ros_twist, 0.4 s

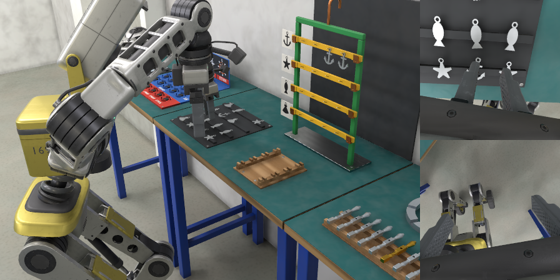R 334 -270 1120, 0 0 -100, 0 -100 0, 110. L 364 319 861, 8 3 -100, 33 -94 0, 30. Base. Camera 346 -1161 1530, 1 89 -46, 100 -4 -5

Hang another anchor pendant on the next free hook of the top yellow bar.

right_twist: {linear: {x: 0.000, y: 0.000, z: 0.000}, angular: {x: 0.00, y: 0.00, z: 0.00}}
right_gripper: {position: 0.110}
left_twist: {linear: {x: -0.040, y: 0.026, z: -0.058}, angular: {x: -0.07, y: 0.15, z: 0.00}}
left_gripper: {position: 0.030}
cmd_vel: {linear: {x: 0.000, y: 0.000}, angular: {z: 0.000}}
